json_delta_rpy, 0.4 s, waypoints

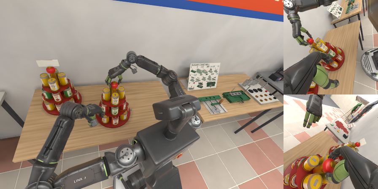R 495 82 345, 3 3 -100, 10 99 3, 42, tips 11 16 123, 23 73 125, 6 75 124, -10 43 56, -22 41 51. L 298 269 302, 0 0 -100, -50 87 0, 63, tips 15 -7 125, 24 -85 125, 7 -86 125, -10 -41 66, -21 -39 60. Base. Camera -124 352 972, 53 -46 -71, -50 -85 17

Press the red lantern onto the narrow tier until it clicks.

{"right": {"position": {"x": 4.6, "y": 0.3, "z": -2.1}, "rotation": {"roll": -0.1, "pitch": 0.2, "yaw": 0.0}, "grip": 0.28, "thumb": {"thumb_x": 6.2, "thumb_y": 30.5, "thumb_z": -6.5}, "index": {"index_x": -1.6, "index_y": -13.5, "index_z": -2.9}, "middle": {"middle_x": -0.2, "middle_y": -15.4, "middle_z": -3.2}, "ring": {"ring_x": -0.4, "ring_y": -0.4, "ring_z": -0.5}, "little": {"little_x": 0.4, "little_y": 0.0, "little_z": 0.0}}, "left": {"position": {"x": 4.5, "y": 0.6, "z": -1.4}, "rotation": {"roll": 0.0, "pitch": 0.2, "yaw": 0.0}, "thumb": {"thumb_x": 0.0, "thumb_y": -0.1, "thumb_z": 0.0}, "index": {"index_x": 0.0, "index_y": -0.1, "index_z": 0.0}, "middle": {"middle_x": 0.0, "middle_y": -0.2, "middle_z": 0.0}, "little": {"little_x": 0.2, "little_y": 0.0, "little_z": 0.1}}, "base": {"forward": 0.0, "left": 0.1, "turn_left": 0.0}}
